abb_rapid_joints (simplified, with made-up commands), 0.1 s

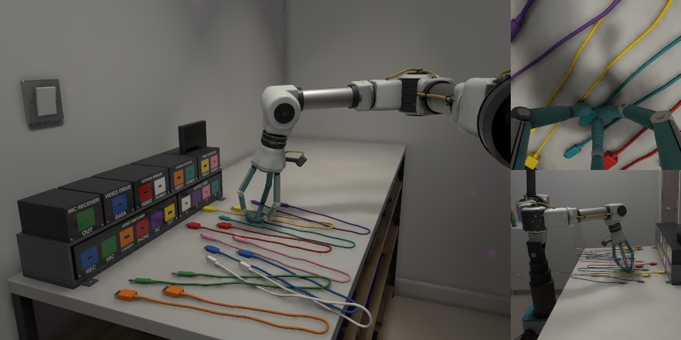R joints 100 71 -94 102 -100 78 118, 573 -359 10, 24 -5 -97, -7 99 -7, 7, tips 0 -13 199, 5 5 197, -7 7 198. Torso joints 246. Base. Camera 199 549 393, 37 -89 -25, -93 -38 -1
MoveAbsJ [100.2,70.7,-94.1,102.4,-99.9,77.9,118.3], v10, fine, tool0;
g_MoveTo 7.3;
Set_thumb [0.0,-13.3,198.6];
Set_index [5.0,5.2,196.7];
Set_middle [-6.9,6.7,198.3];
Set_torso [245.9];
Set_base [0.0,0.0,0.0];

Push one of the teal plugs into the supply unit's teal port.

MoveAbsJ [100.3,70.7,-94.0,102.1,-99.4,78.0,117.9], v40, fine, tool0;
g_MoveTo 0.0;
Set_thumb [0.0,-1.4,195.4];
Set_index [-1.9,-1.9,194.1];
Set_middle [1.2,-1.7,194.2];
